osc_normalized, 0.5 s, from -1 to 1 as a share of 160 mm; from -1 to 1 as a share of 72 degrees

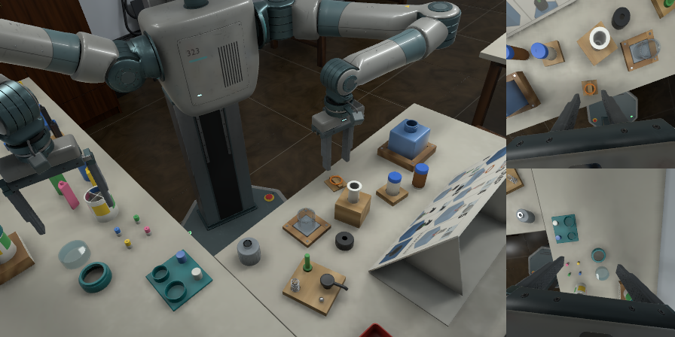R 438 -454 258, 0 0 -100, 0 -100 0, 128. L 444 189 91, 0 0 -100, 3 -100 0, 52. Base. Camera 1116 -309 833, -70 26 -67, 44 89 -11

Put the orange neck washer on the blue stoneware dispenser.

[0.000, 0.000, 0.000, 0.000, 0.000, 0.000, -1.00, -0.004, 0.002, -0.134, 0.000, 0.000, 0.000, 0.19, 0.000, 0.000, 0.000]
